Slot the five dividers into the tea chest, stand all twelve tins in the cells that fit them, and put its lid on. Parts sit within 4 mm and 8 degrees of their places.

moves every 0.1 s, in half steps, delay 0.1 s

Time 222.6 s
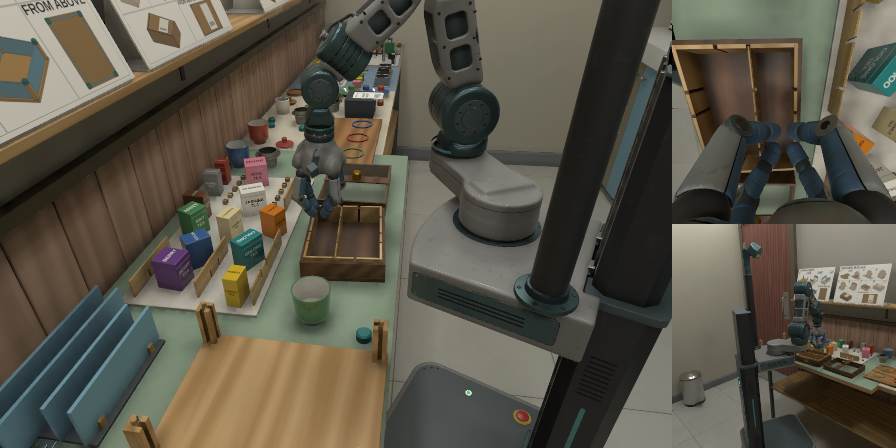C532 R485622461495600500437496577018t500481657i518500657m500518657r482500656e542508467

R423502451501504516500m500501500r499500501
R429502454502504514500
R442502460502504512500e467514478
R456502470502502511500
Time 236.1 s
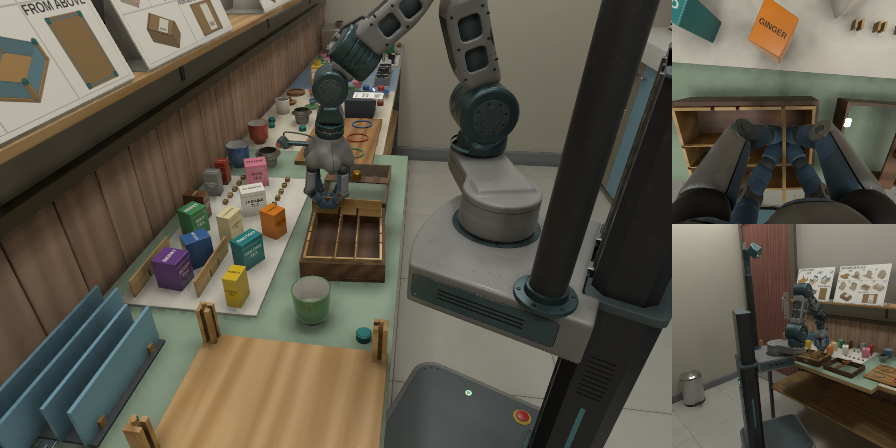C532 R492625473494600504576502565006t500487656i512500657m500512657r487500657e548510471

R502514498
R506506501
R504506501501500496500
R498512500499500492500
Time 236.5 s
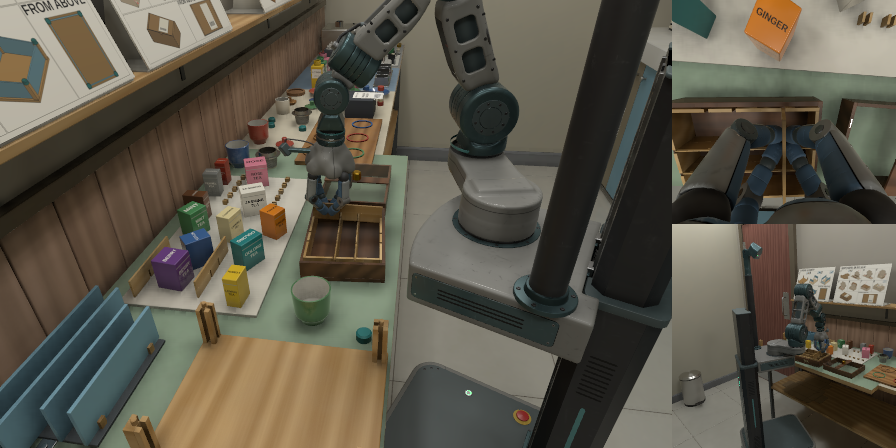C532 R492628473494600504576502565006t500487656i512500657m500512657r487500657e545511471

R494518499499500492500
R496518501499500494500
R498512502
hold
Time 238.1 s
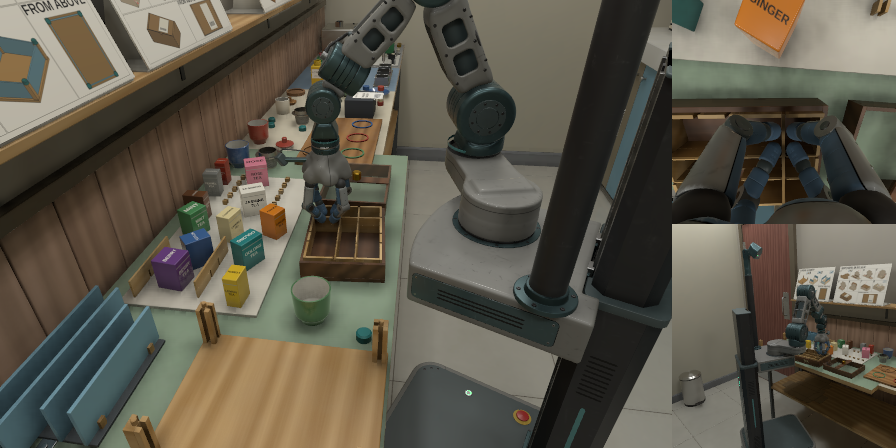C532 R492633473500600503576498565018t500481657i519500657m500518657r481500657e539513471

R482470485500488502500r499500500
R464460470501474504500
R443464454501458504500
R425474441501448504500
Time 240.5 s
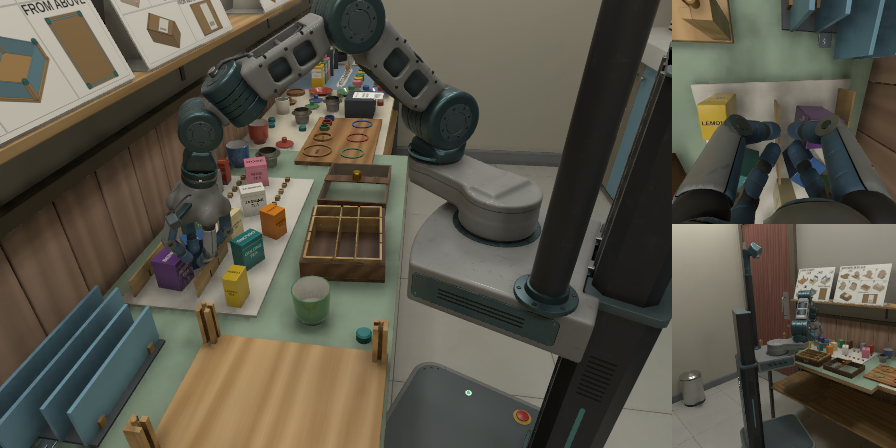C532 R431626425479598503443485581020t500481657i520500657m500520657r480500657e503526445

R500548500
R502538500
R502528500t500503500i495500500m500496500r504500500
R500520500
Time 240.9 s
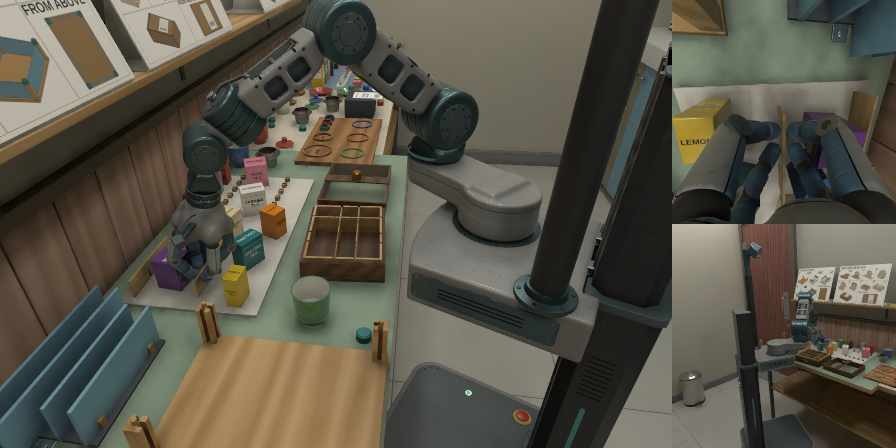C532 R431635426480598503443485581020t500481657i520500657m500520657r480500657e500530444

R500512500t500504500i495500500
Rt500504500i495500500m500496500r504500500
Rt500504501i495500500m500496501r504500501
Rt500499501i500500499
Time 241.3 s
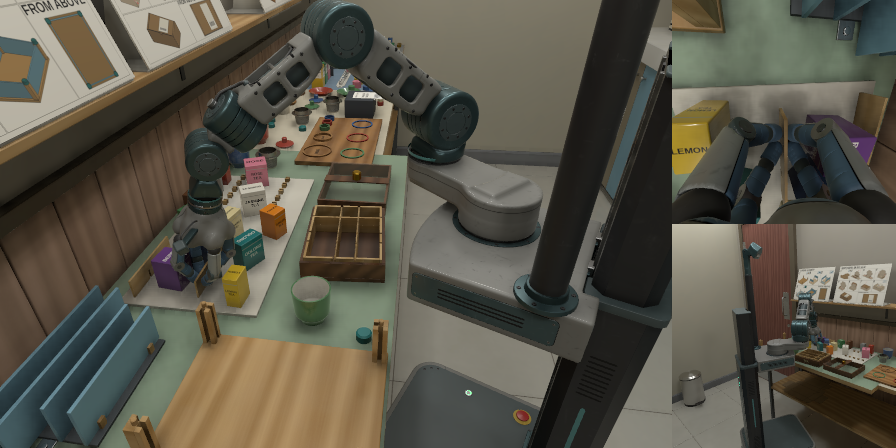C532 R431638426479598503443485581011t500485657i514500658m500516657r485500657e499531443

R500500500502500500500t500502499i496500498m500497498r503500498
Rt500506496i488500494m500491494r510500494
Rt500511493i482500490m500485490r516500490
R500492500t500511494i482500490m500484491r517500490
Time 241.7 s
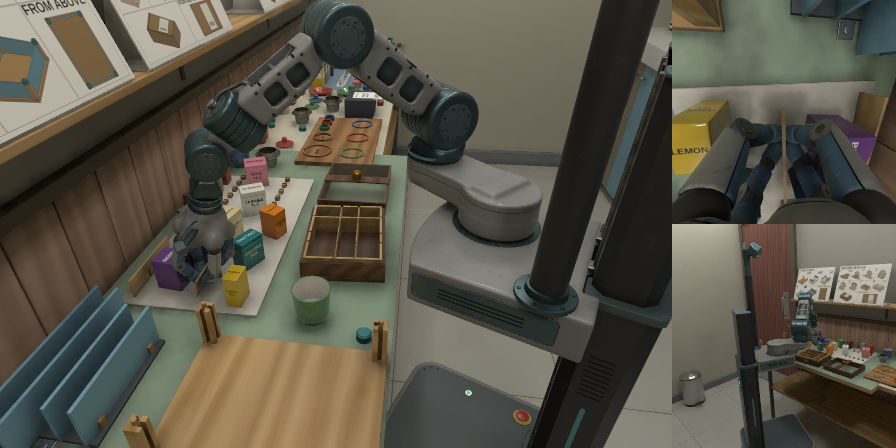C532 R431638426479598504443485581008t500486657i512500657m500513656r487500657e499531443

R500478500
R500462500i484500491m500486492r515500491
R500446500
R506432503498504500500e530476515
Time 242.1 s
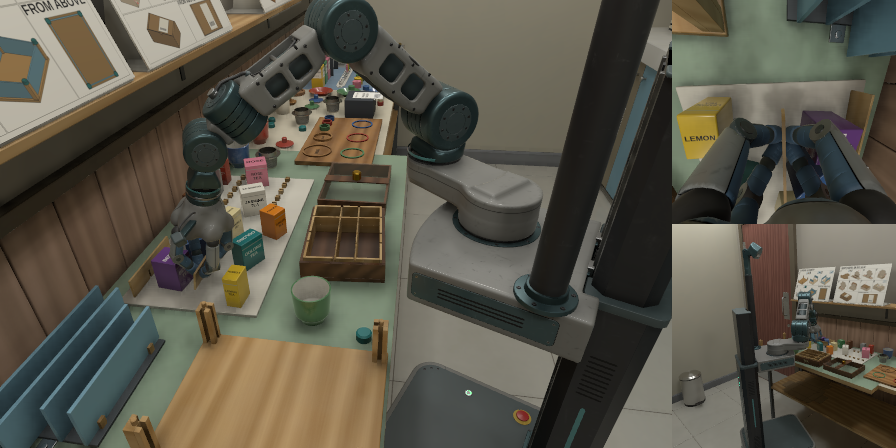C532 R431630426479598504443485581006t500487656i512500657m500513656r487500656e502528444

R517420509496512499500
R537424520494526497500
R562444532490544496500
R580468544488556496500
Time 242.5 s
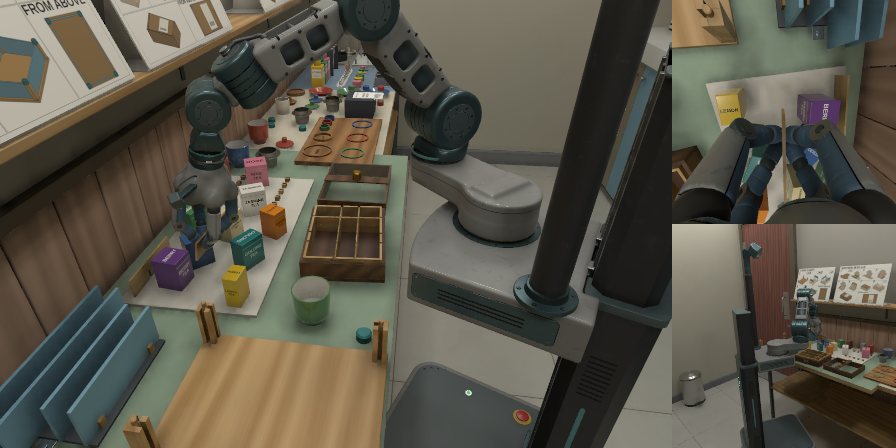C532 R436616428480598503455488588006t500487656i512500657m500513656r487500656e509522448

R589486549489562494500
R589500547489564492500
R588506545489564492500
R589506547489562494500
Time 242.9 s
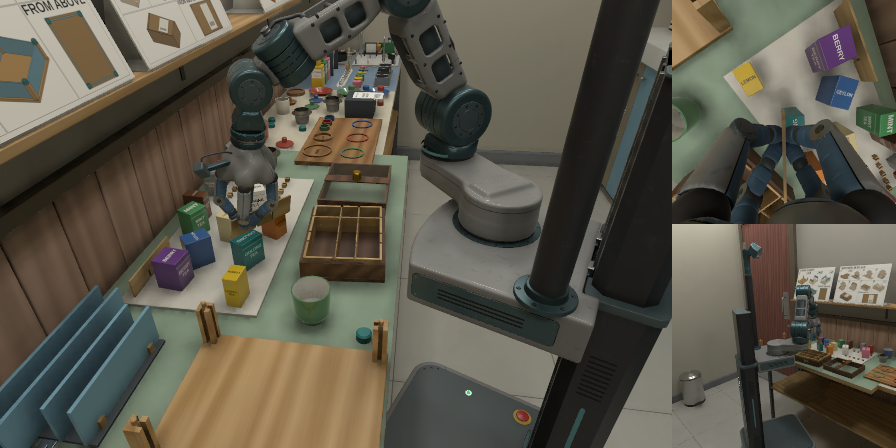C532 R458614440485599503505498600006t500487656i512500657m500513656r487500656e527514458

R589506547491562494500
R588506547491562492500
R586508545491562492500
R582510544493558493500
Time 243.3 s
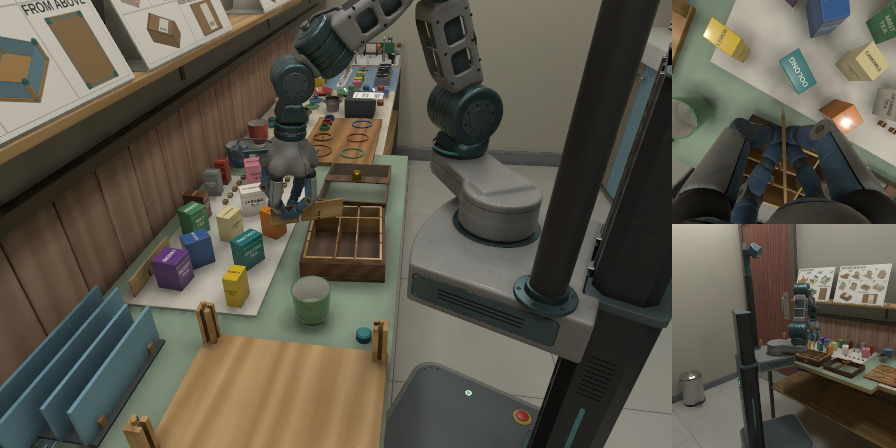C532 R475615448489599501544503590006t500487656i512500657m500513656r487500656e538511463

R573514538495552493500
R556518530497540495500
R539522521499528496500
R522520514499516496500i484499491r515499491
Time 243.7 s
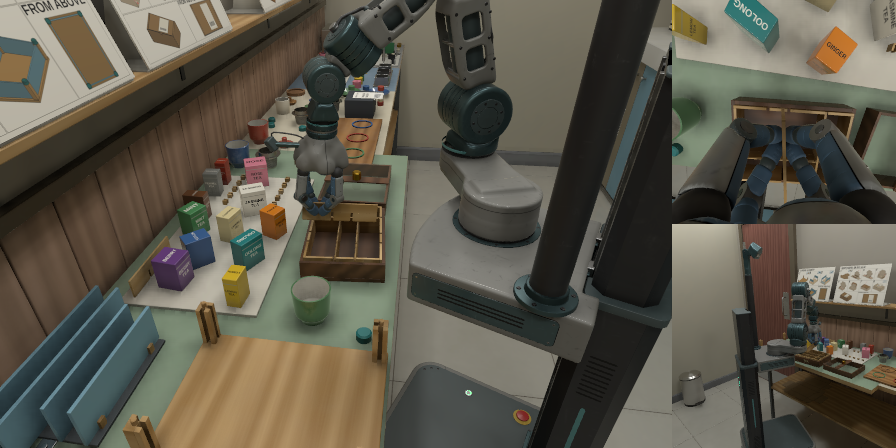C532 R489618456493600501572505569006t500487656i512500657m500513656r487500656e549509467

R509512506
Ri484499491r515499491
R500498500500500500500i484499491r515499491
Ri484499491r515499491
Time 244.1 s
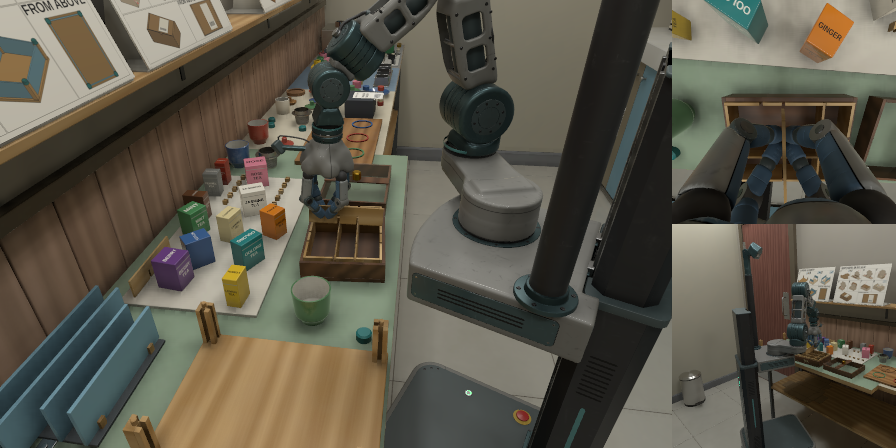C532 R491620457494600501576504565006t500487656i512500657m500513656r487500656e549509467

R498506500i484499491r515499491
R496516497502502500500i484499491r515499491
R496522497502504500500i484498491r515498491
R498522500i484498491r515498491
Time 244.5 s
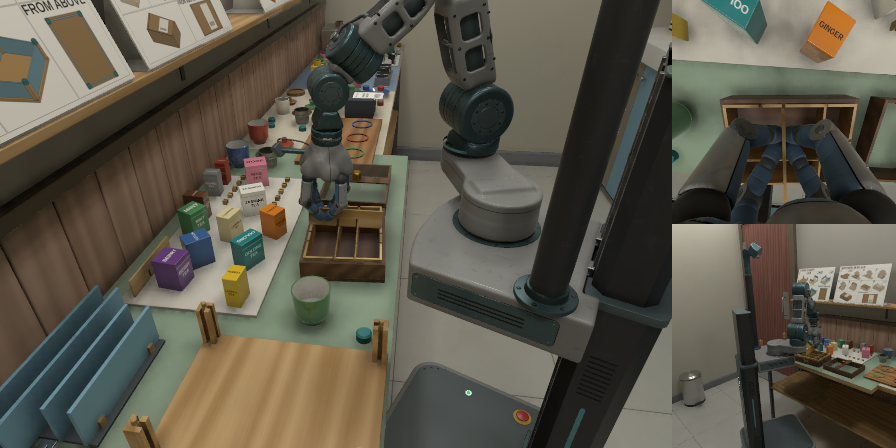C532 R490622457494600501576503565006t500487656i512500657m500513656r487500656e547509467

R502522500i484498491r515498491
R500522500i484498491r515498491
R502518500i484498491r515498491e492510497
R504510501i484498491r515498491
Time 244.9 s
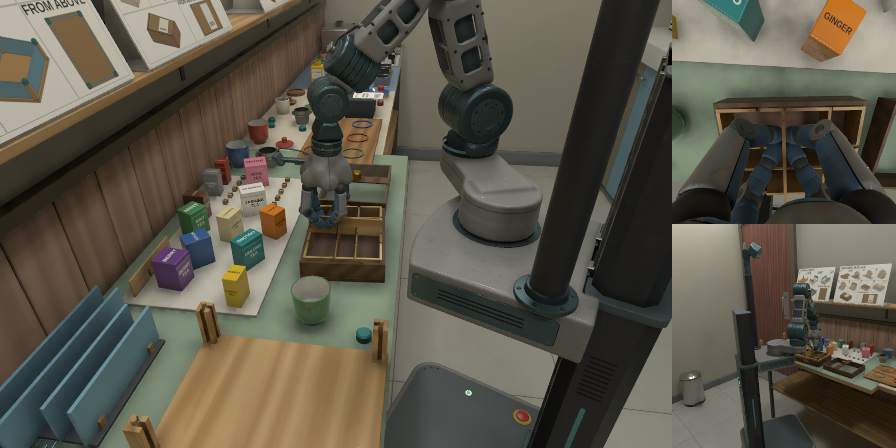C532 R490627457494600502577503564006t500487656i512500657m500513656r487500656e544510466

R506506499500500498500i484498491r515498491
R500510500501500494500i484498491r515498491
R498516500499500492500i484498491r515498491
R496520499499500494500i484498491r515498491
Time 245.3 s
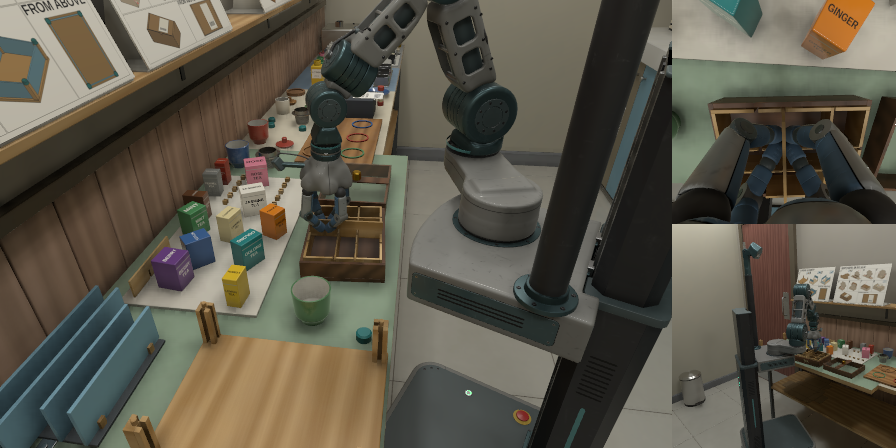C532 R491630457498600502577501564006t500487656i512500657m500512656r488500656e541512465

R498518500499500496500i484498491r515498491
Ri484498491r515498491
R498502500i484498491r515498491
Ri484498491r515498491
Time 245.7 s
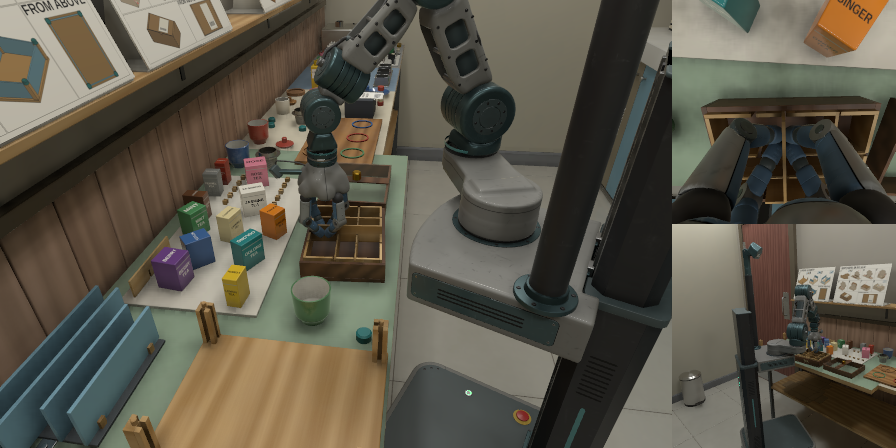C532 R490632457500600501577499564006t500487656i512500657m500512656r488500656e538513465

Ri484498491r515498491
Ri484498491r515498491
Rt500507496i488498493m500490494r512498493
R500502500t500502499i496499498m500496498r504499498
R500504500t500499500i501500500m500501500r499500500
R500504500t500497500i503500500m500503500r497500500
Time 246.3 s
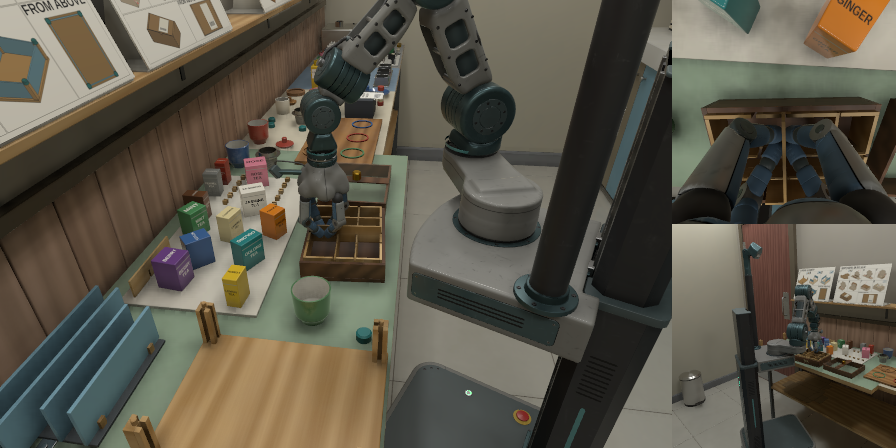C532 R490633457500600501577500564008t500486656i513500657m500513656r487500656e538513465

Rt500496500i504500500m500504500r496500500
hold
hold
Ri503500500
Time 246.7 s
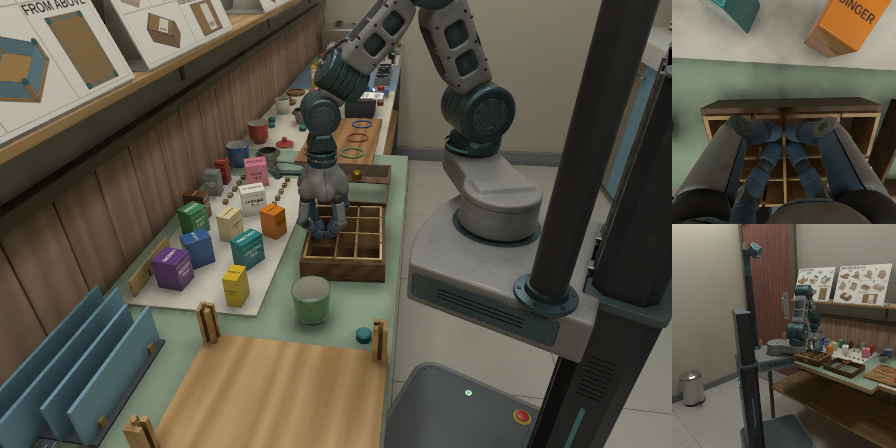C532 R490633457500600501577500564016t500482656i516500657m500517656r483500657e537514465

Rt500499500m500502500r498500500
Rt500499501i503500500m500502501r498500501
Rt500498501m500502501
hold
R498490500500494500500r499500500
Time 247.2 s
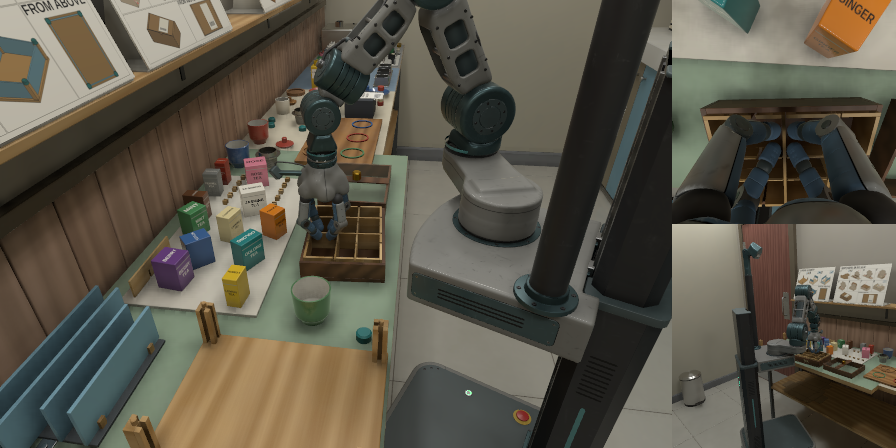C532 R490633457500600501577500564019t500481657i520500657m500519657r481500657e537514465

R490470500502484500500
R480460499502470502500
R468466497502452502500
R460478497502440502500
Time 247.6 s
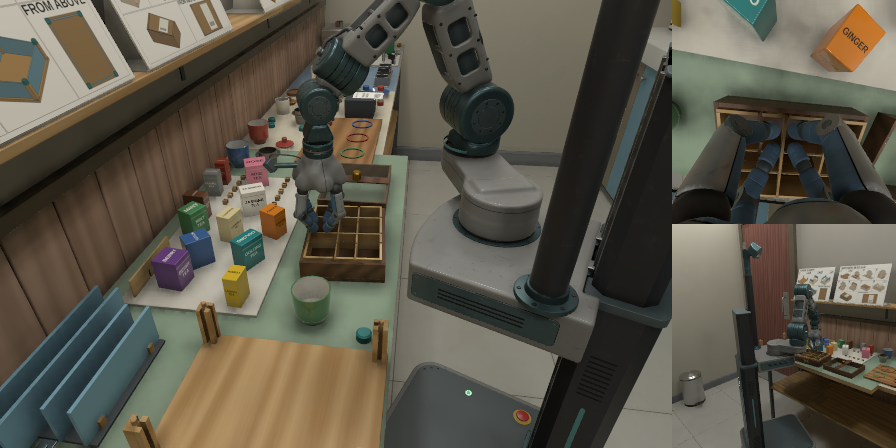C532 R487627456498600502565500576020t500480657i520500657m500519657r480500657e540512465

R456488499503434505500
R458494499503434505500
R458496497503434505500
R458496497506434503500m500501500
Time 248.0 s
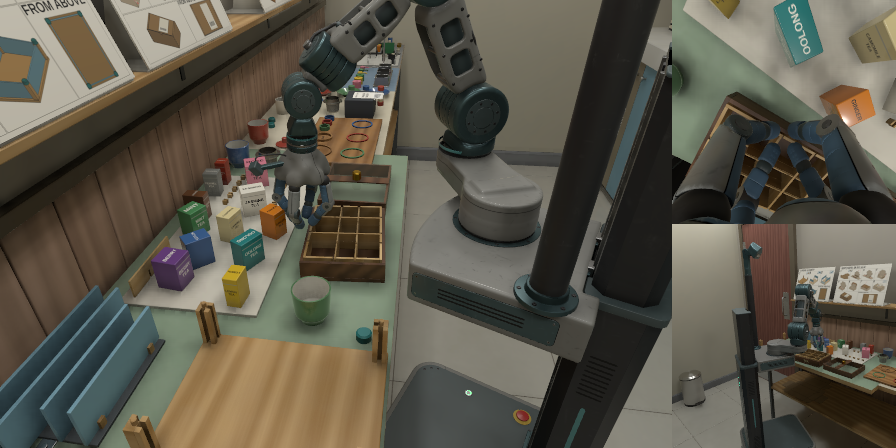C532 R478624456495600502522499598020t500480657i520500657m500519657r480500657e536513465

R458496497506434503500
R458496497505434505500
R456496497507434505500
R456496499508434503500
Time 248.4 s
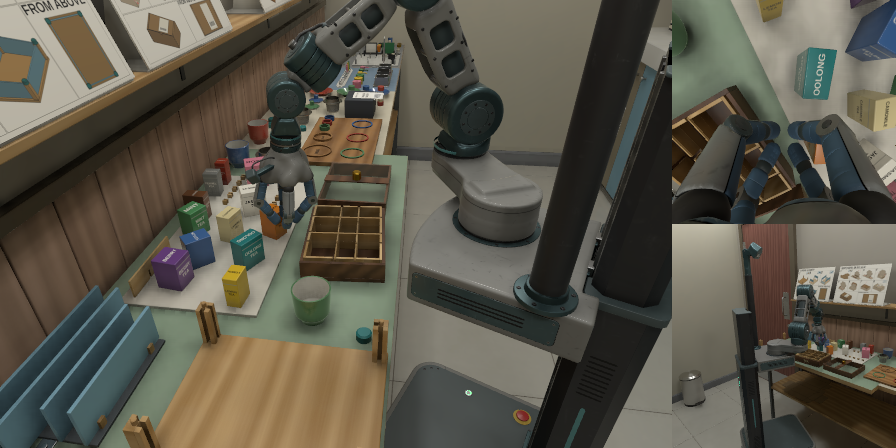C532 R467623455490599503467494594021t500480657i520500657m500520657r480500657e530514464

R458496497508434503500
R458496497510434504500e485512495
R458496497510434504500
R458496497510434504500
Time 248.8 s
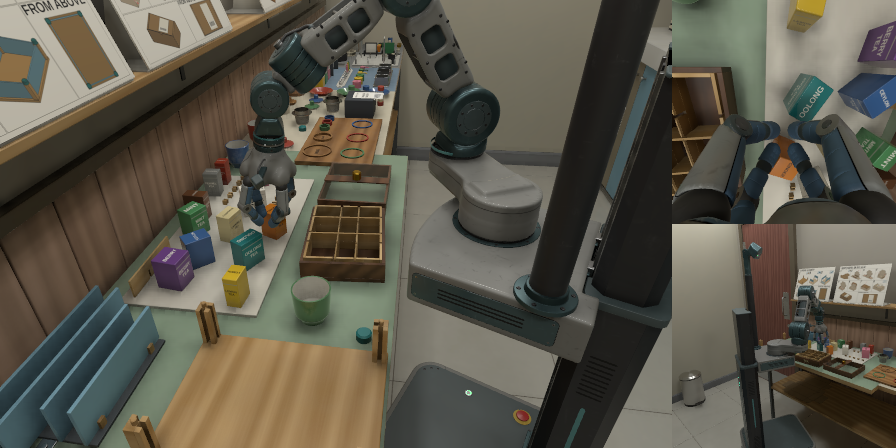C532 R458623455487599503426488567021t500480657i520500657m500520657r480500657e525517463

R458496497512434504500
R458494497512434504500
R456494497512434504500
R458496499512434504500
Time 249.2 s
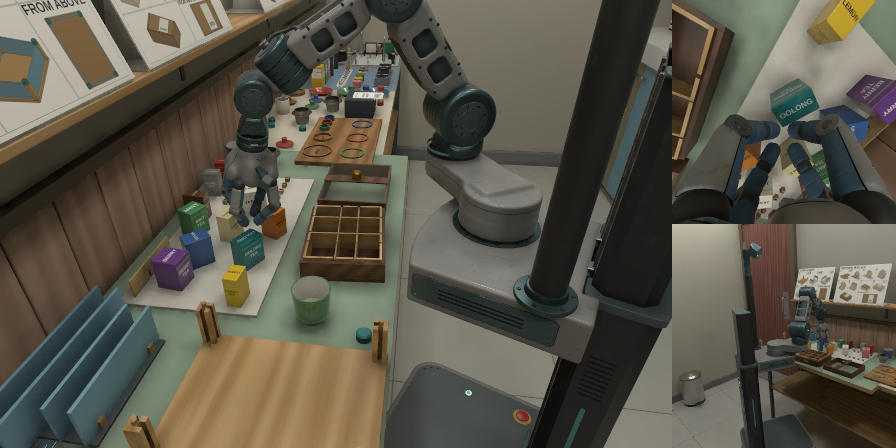C532 R450622454483599504406483528021t500480657i520500657m500520657r480500657e521518462

R458496499513434504500
R458496497514436502500
R456496497516436503500
R458498497516434503500
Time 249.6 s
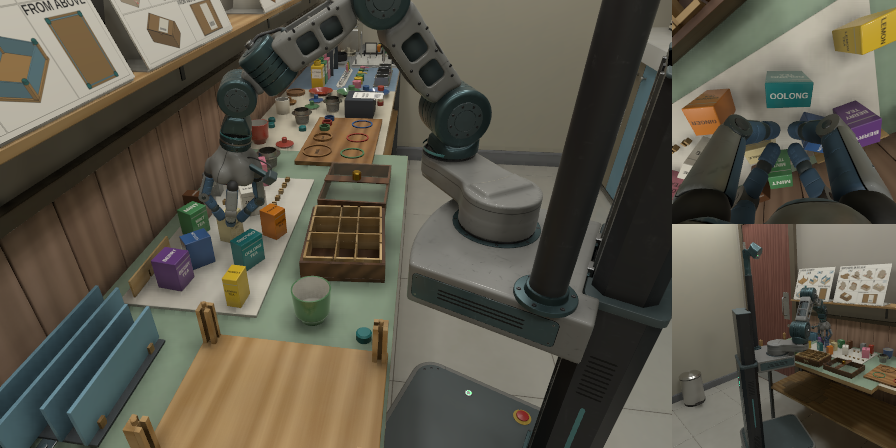C532 R440621454480598504404481479021t500480657i520500657m500520657r480500657e516520461

R458496497515434505500
R458496497515436505500
R458496497518436503500
R458496497518436503500e478520496
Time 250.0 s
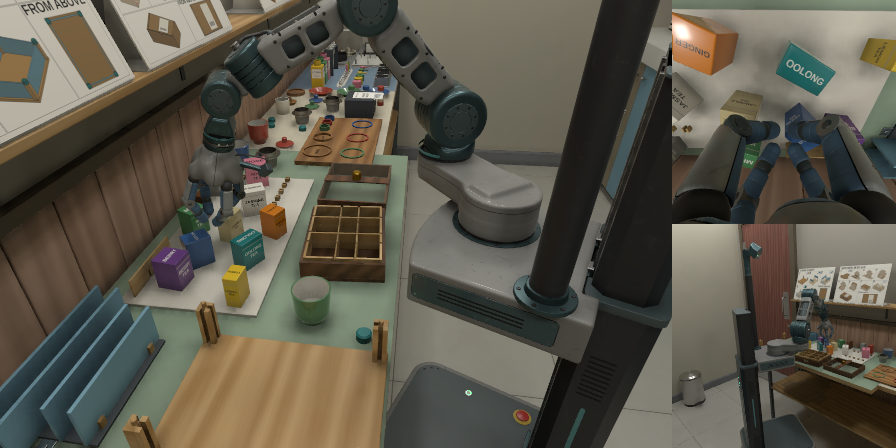C532 R430620453475597505430485430021t500480657i520500657m500520657r480500657e509523459

R458496497518436503500
R458496499520436503500
R456496497520436503500
R456496497520436503500
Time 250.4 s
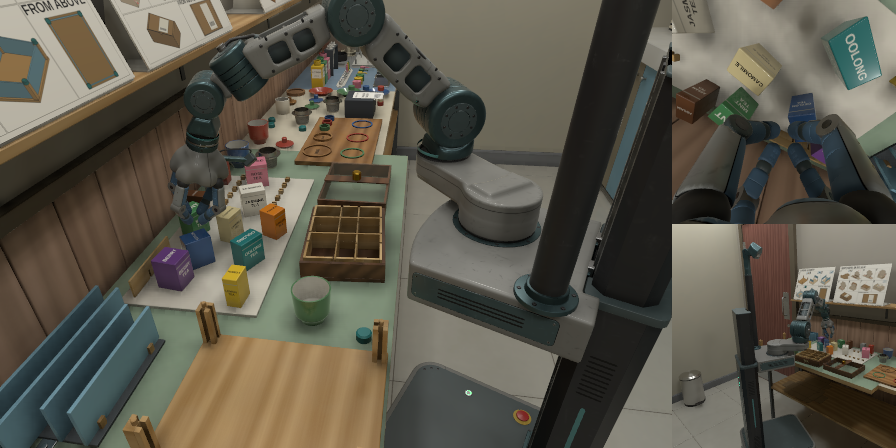C532 R420619453471596505472496404021t500480657i520500657m500520657r480500657e504527458

R458494499522438504500
R458494499522438504500
R458498495522438504500
R460500497523440506500
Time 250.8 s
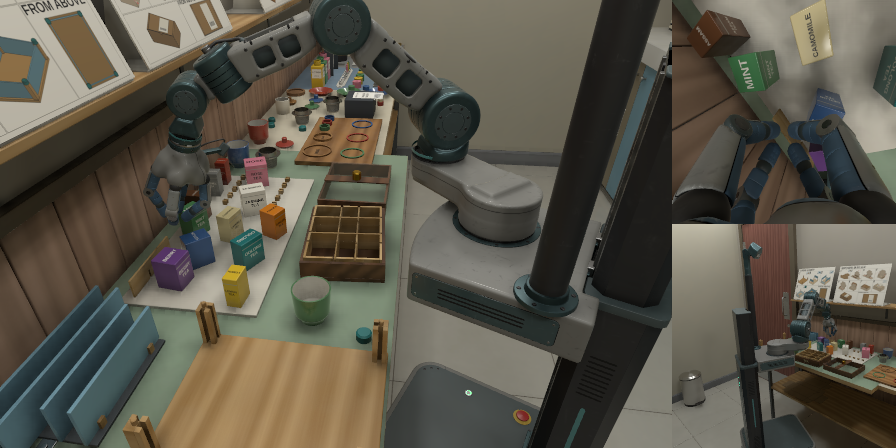C532 R412618453468595505512510401021t500480657i520500657m500520657r480500657e500529457

R462504498525444508500
R468510497521450506500
R474518498514462498500
R484520501509476495500
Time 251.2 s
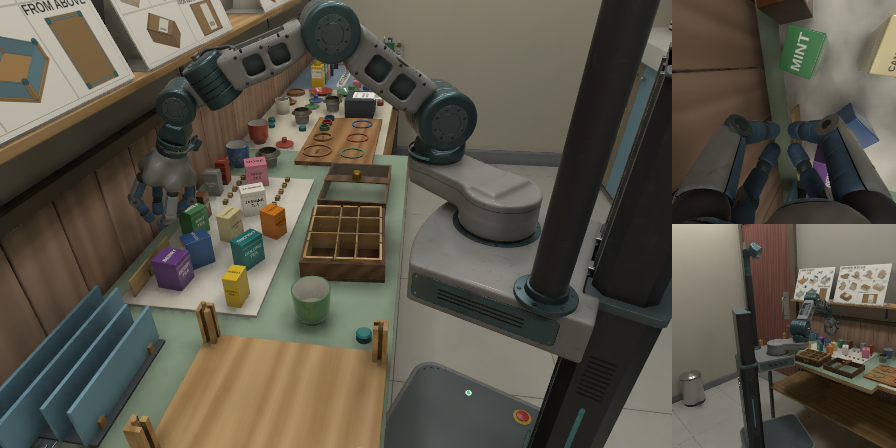C532 R404620452463593506549525416021t500480657i520500657m500520657r480500657e496532455

R492512501
hold
hold
hold
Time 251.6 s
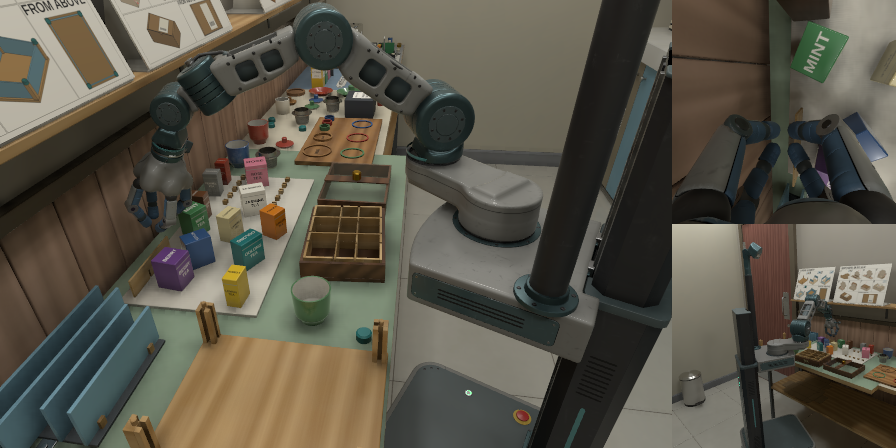C532 R403622452464593506555527421021t500480657i520500657m500520657r480500657e493534455

R500516498497500491500
R500532498497500483500
R498548500497500479500
R498552500497500479500
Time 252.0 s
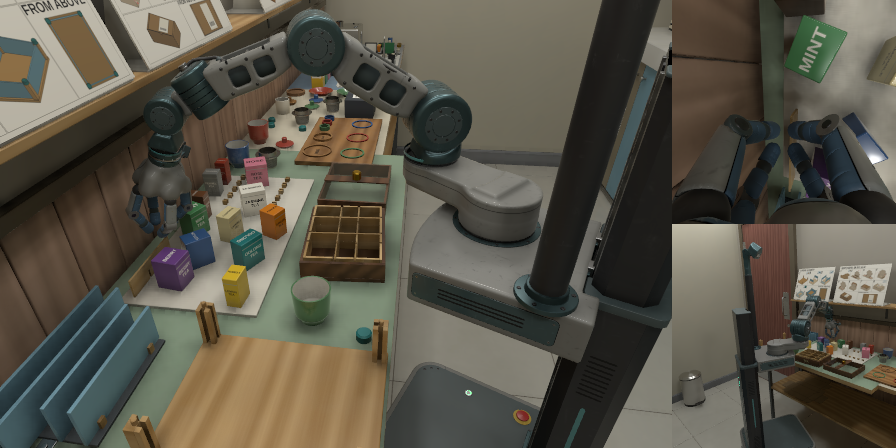C532 R403628452473596504557520420021t500480657i520500657m500520657r480500657e487539454

R498548502497500481500
R498540502496500485500t500505500i496500500m500496500r504500500
R498528500497500491500
R500516500t500505500m500496500r504500500e490518500
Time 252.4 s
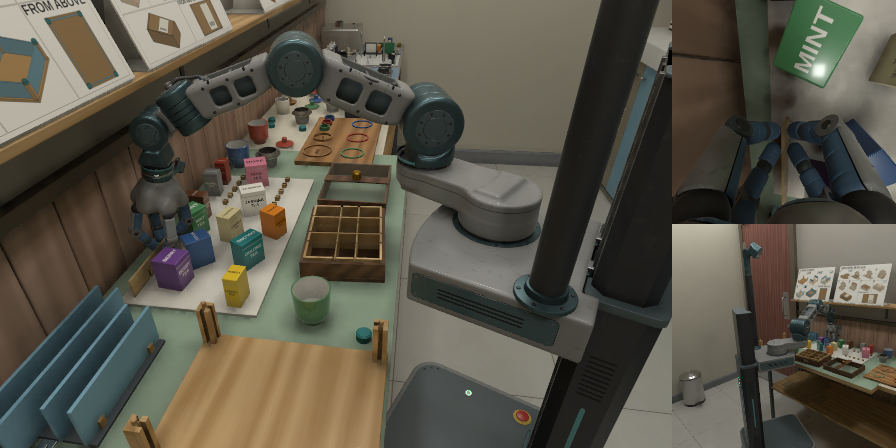C532 R403636452484599502559512420017t500482657i518500657m500519657r482500657e481545454

Rt500505500i496500500m500496500r505500500e500510502
R500502502500500500500t500505500i496500500m500496500
R500500500t500499500i501500500m500495500r505500500
Rt500502499i497500499m500497499r503500499
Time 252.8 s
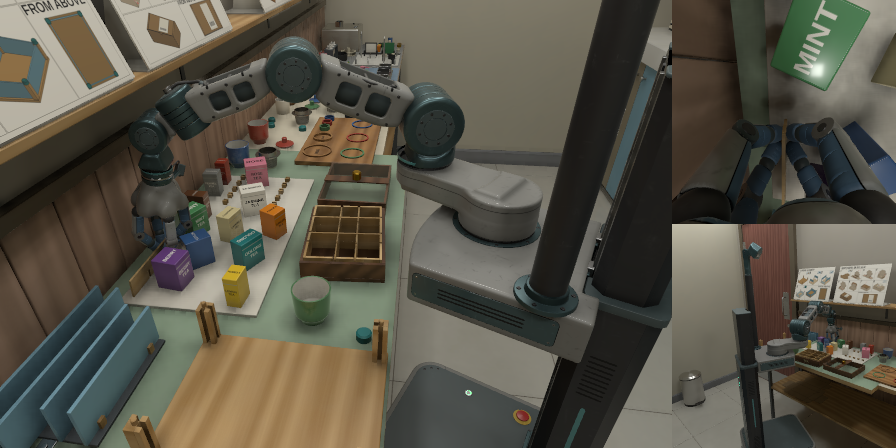C532 R403638452485599502559511420009t500487658i515500658m500515658r486500658e480548454

R500498498t500507496i490500495m500491495r509500495
R502486500501500504500t500512494i483500491m500485491r515500491
R502472500503500509500t500513493i482500490m500483489r517500489
R504454501502502514500i484500491
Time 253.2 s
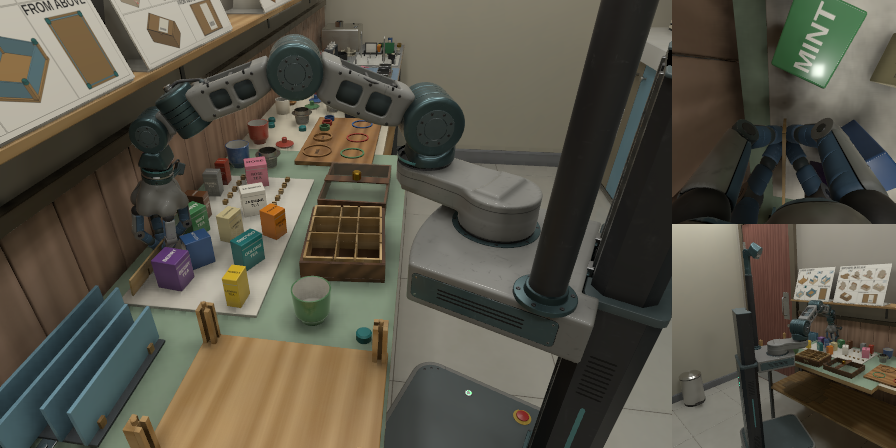C532 R403635452482598503559514420006t500488657i513500656m500513657r488500657e482545454

R508442499503502521500t500511494m500484491r515500491
R525428498502506523500
R541422497499512520500
R559436498494520501500
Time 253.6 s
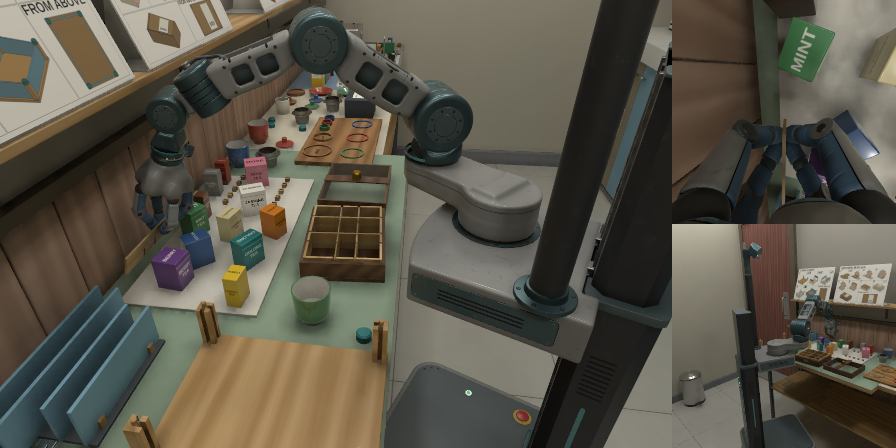C532 R407620451467594505552523418005t500488657i513500656m500513656r488500656e495532455

R569458499489528480500
R569476497487530469500
R572488496489530468500
R584496496490534474500
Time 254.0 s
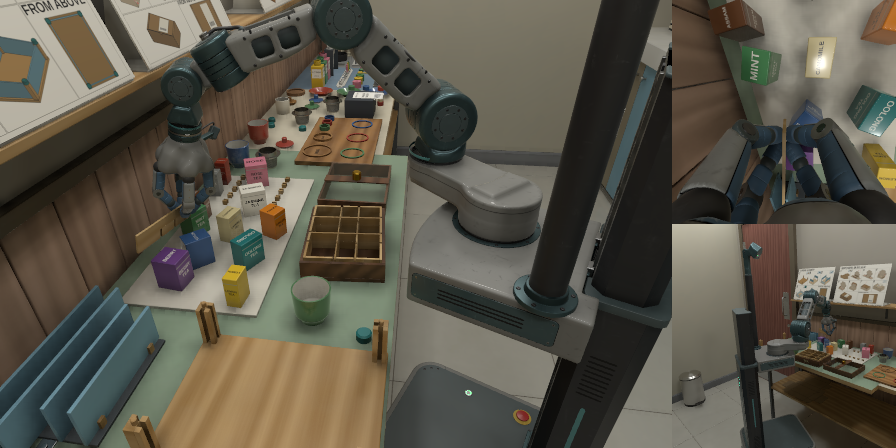C532 R421614451481598503538511408005t500488657i513500656m500513656r488500656e501527457

R596498496492538485500
R606498495493540491500e566468515
R608500496495540491500e573468514
R606502495495540491500e571472514
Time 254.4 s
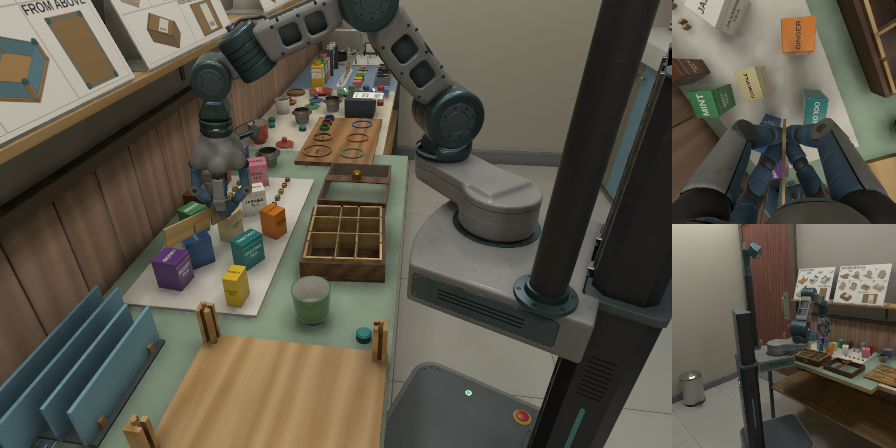C532 R445613450491600502508502400005t500488657i513500656m500513656r488500656e515519460

R607500493495540491500
R608500494495542491500
R606500495497542491500
R606500495497540491500
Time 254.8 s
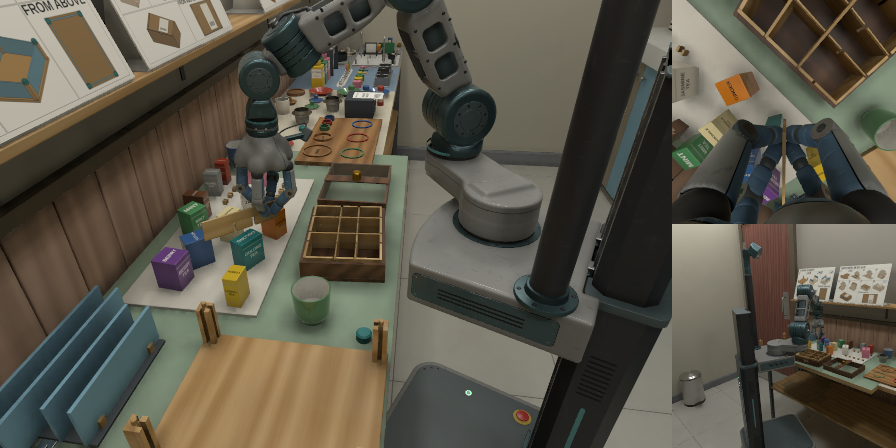C532 R465614448496600501481500402005t500488657i513500656m500513656r488500656e527514462

R606500495497540491500
R608500496497542491500
R607500493499542492500
R607502493499540492500
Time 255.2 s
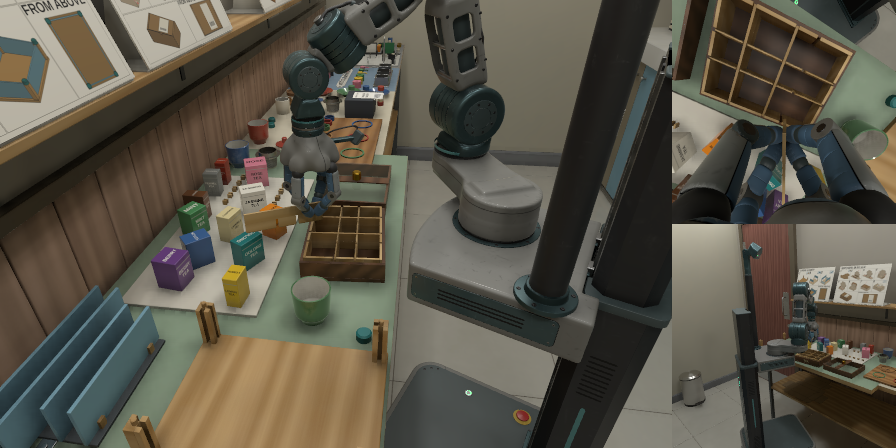C532 R488614447500600500453500412005t500488657i513500656m500513656r488500656e543509464

R602504495499540492500
R592510495499536492500
R578516495499530492500
R555524497501522494500
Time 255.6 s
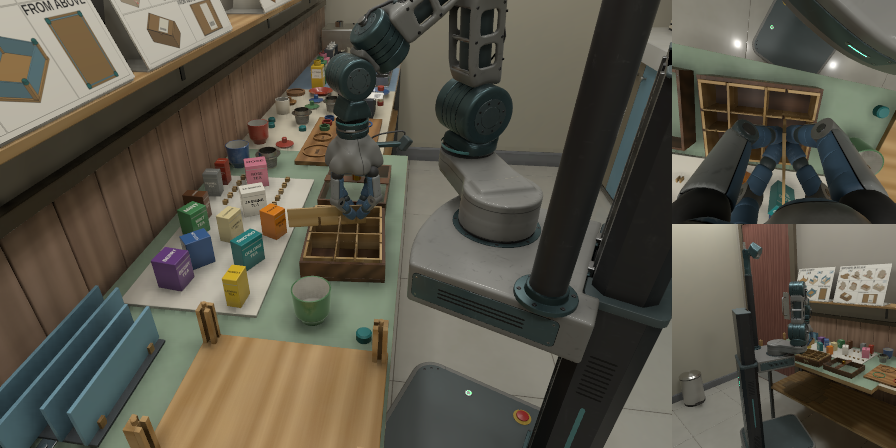C532 R509615446504600500430503428005t500488657i513500656m500513656r488500656e558507468

R535528500501514496500e509502493
R516518499
hold
R498500500
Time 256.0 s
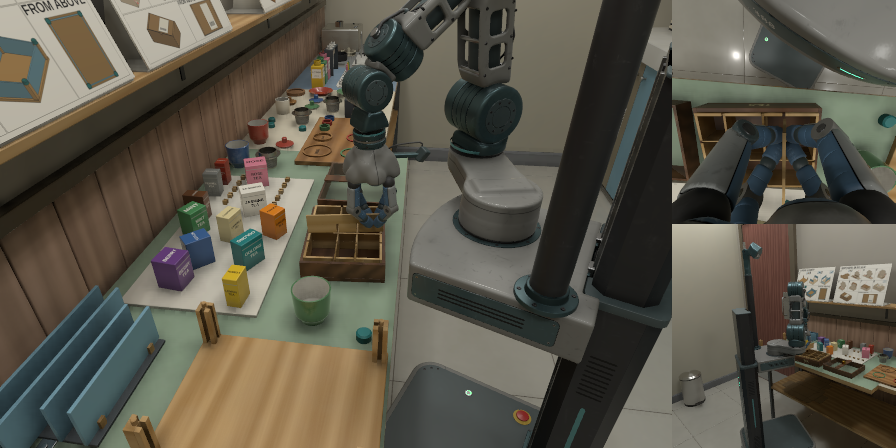C532 R516619446506600500424504435005t500488657i513500656m500513656r488500656e561507468

hold
R500502500
R498514500
R496526501
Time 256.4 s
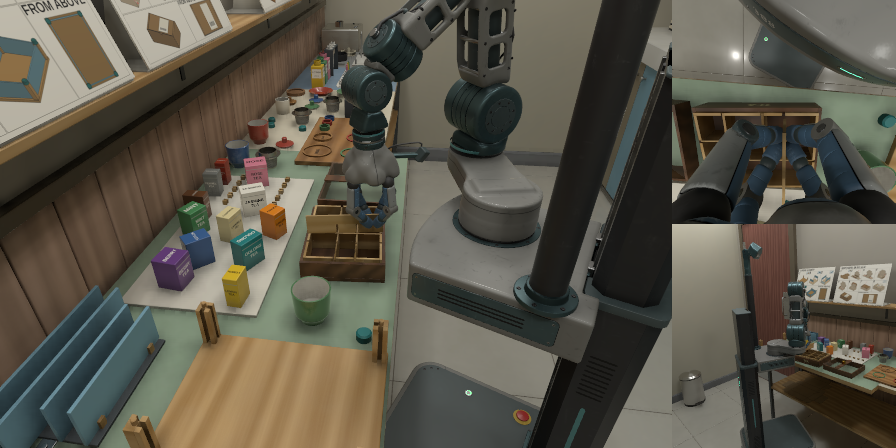C532 R515620446506600500424504435005t500488657i513500656m500513656r488500656e561507467

R498528502
R500524502i484499491m501484491r515499491
R502522500
R500520500e492508489
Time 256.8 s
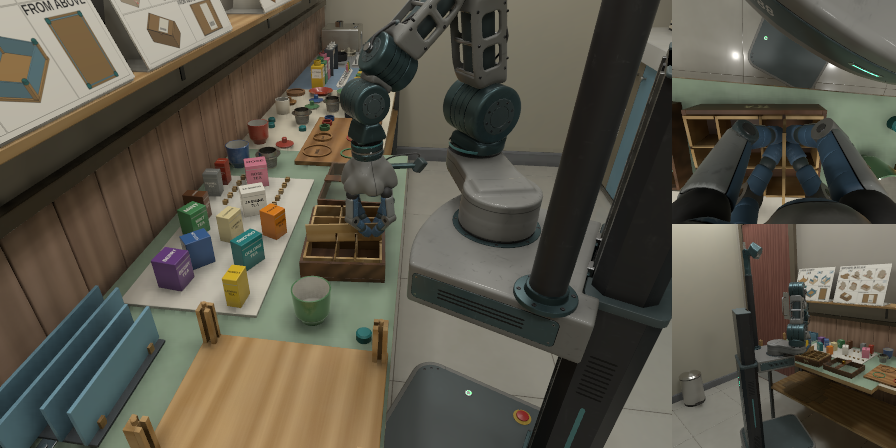C532 R515626446506600500425505435005t500488657i513500656m500513656r488500656e556508465

R496512501
R496506501i484499491m501484491r515499492
R496508499501498504500i484499491m501484491r515499492
R500512500501498508500i484499491m501484491r515499492
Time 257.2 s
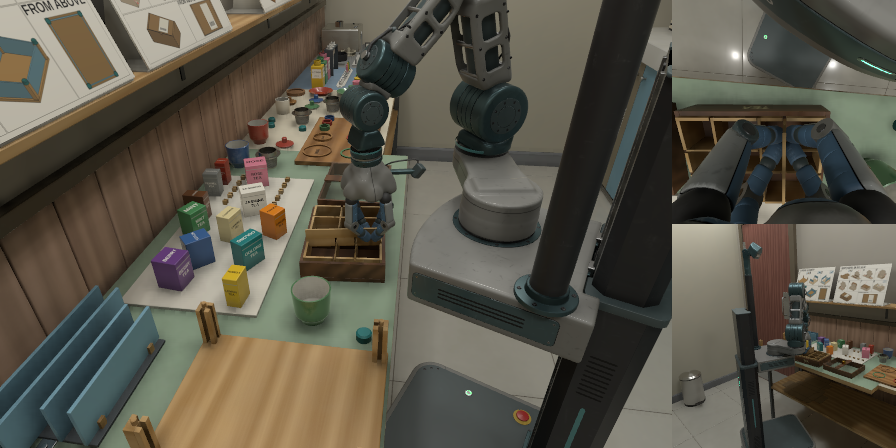C532 R514628446506600500425505434005t500488657i513500656m500513656r488500656e555509464

R500508500501500508500i484499490m501485491r515499491
Ri484499490m501485491r515499491
Ri484499490m501485491r515499491
Ri484499491m501485491r515499491
Rt500508496i488499494m501488494r511499494
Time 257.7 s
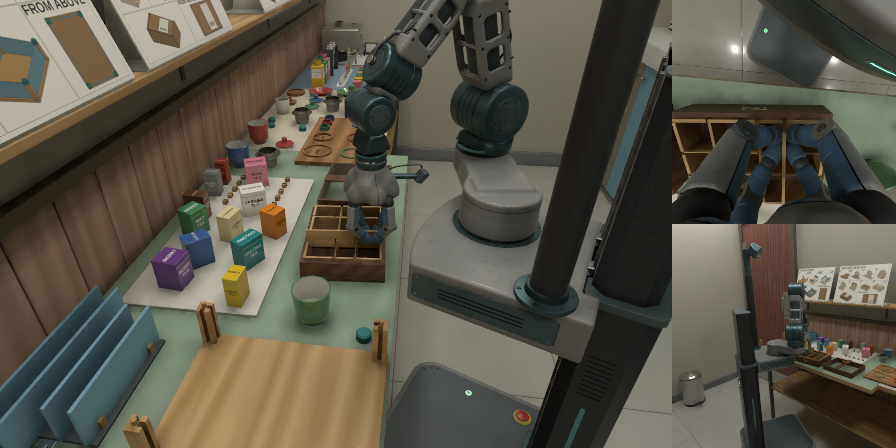C532 R515630446502600500425502434005t500488657i513500656m500513656r488500656e555509464

Rt500503499i496500498m500496498r504500498
Rt500499500i501500500m500501500r499500500
Rt500497500i503500500m500503500r497500500
Rt500495500i505500500m500505500r495500500
R498500500
hold
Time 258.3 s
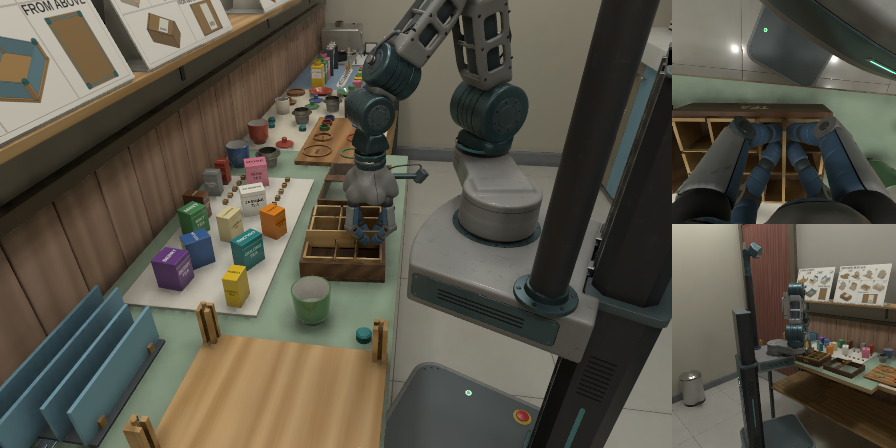C532 R514630446502600500425502434014t500484657i518500657m500517657r484500657e555509464

Rt500498500i501500500m500501500r498500500
Rt500498500m500501500r498500500
Rt500498500
Ri501500501m500501501r498500501
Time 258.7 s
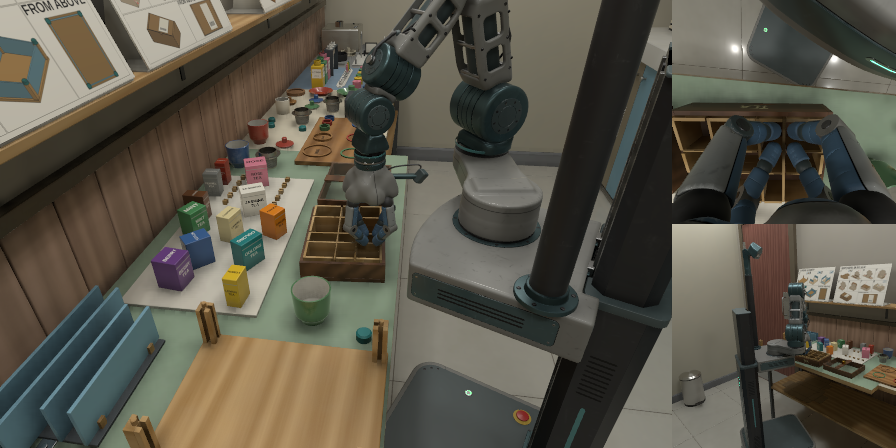C532 R514630446502600500425502434018t500481657i519500657m500519657r481500657e555509464

hold
hold
R485490518500512500500
R467482539500526500500
R451482563500538502500
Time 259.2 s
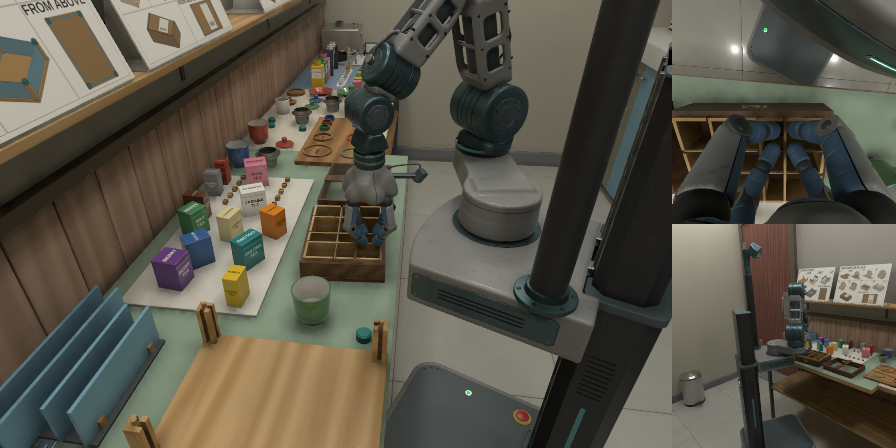C532 R513629447502600500423502437020t500480657i520500658m500520658r480500658e555509464

R441488577502548502500
R433490584501554504500
R429494586501554504500
R431494586501554504500
